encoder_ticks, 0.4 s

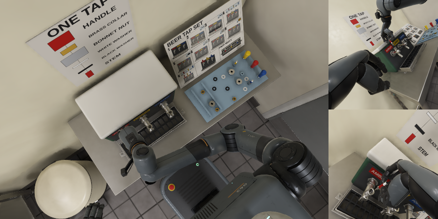R joints 26 5 -63 97 -15 -92 74, 479 96 1024, 7 -1 -100, 99 -8 7, 0, tips 17 34 107, 24 53 109, 6 45 64, -14 43 57. L joints -40 41 9 92 -49 58 69, 330 372 976, 37 -39 -84, -61 59 -54, 22, tips 17 -27 123, 25 -66 124, 6 -66 125, -14 -66 121. Torso joints 843. Base. Camera 316 44 2107, 15 -13 -98, -65 -76 0
2340,2107,1332,3154,1882,1005,2886,0,17,34,107,24,53,109,6,45,64,-14,43,57,1596,2514,2151,3100,1495,2709,2828,22,17,-27,123,25,-66,124,6,-66,125,-14,-66,121,843,0,0,2048

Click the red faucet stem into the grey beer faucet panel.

2344,2100,1328,3135,1882,1015,2893,0,19,36,106,24,50,107,6,44,66,-14,42,59,1595,2513,2151,3101,1496,2709,2828,22,17,-27,123,25,-66,124,6,-66,125,-14,-66,121,843,0,0,2048
